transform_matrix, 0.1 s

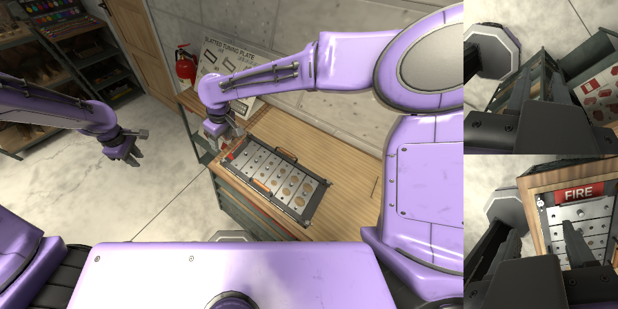R 454 35 181, 0 0 -100, 77 -64 0, 60. L 409 354 130, -1 0 -100, 100 -4 -1, 28. Base. Head 0 58. Camera 119 0 629, 53 0 -85, 0 -100 0
right matrix: 0.638 0.770 0.003 0.454 0.770 -0.638 -0.005 0.035 -0.002 0.005 -1.000 0.181; gripper: 0.060
left matrix: 0.038 0.999 -0.005 0.409 0.999 -0.038 -0.001 0.354 -0.001 -0.005 -1.000 0.130; gripper: 0.028
base: 0.000 0.000 0.000
head: -0.002 1.012

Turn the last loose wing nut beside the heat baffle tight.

done
